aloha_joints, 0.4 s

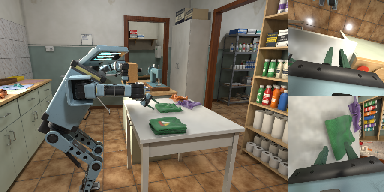R joints 122 18 -105 104 31 -78 10, 617 -28 867, 82 1 -58, 58 0 82, 52. L joints 151 54 -101 129 -69 90 73, 386 219 975, 1 0 -100, 0 100 0, 20. Torso joints 339. Base. Camera 221 -1315 1291, 22 94 -25, 97 -22 1
[2.636, 0.946, -1.757, 2.252, -1.204, 1.566, 1.280, 0.18, 2.137, 0.309, -1.837, 1.820, 0.535, -1.366, 0.179, 0.47, 0.339, 0.000, 0.000, 0.000]

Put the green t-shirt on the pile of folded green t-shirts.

[2.636, 0.946, -1.757, 2.252, -1.204, 1.566, 1.280, 0.18, 2.123, 0.304, -1.842, 1.795, 0.522, -1.348, 0.176, 0.47, 0.339, 0.000, 0.000, 0.000]
